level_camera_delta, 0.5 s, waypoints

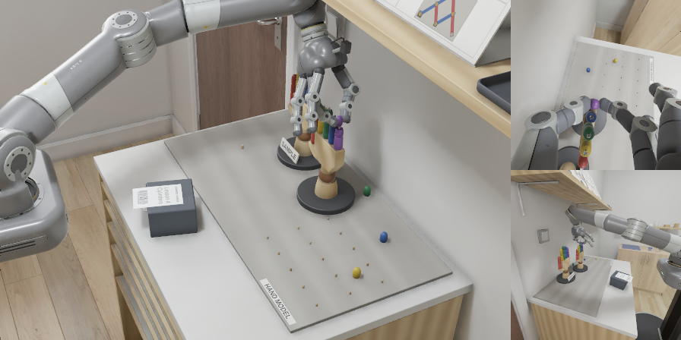R 183 864 1393, 27 81 -51, -84 -5 -53, 10, tips 0 -19 175, 30 92 177, 0 14 177, -30 92 177. Base. Camera 1127, 0 59 81, 100 0 0

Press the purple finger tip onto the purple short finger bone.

R503501501500500500490t500526488i500502499m500461477r500502499 B500500500
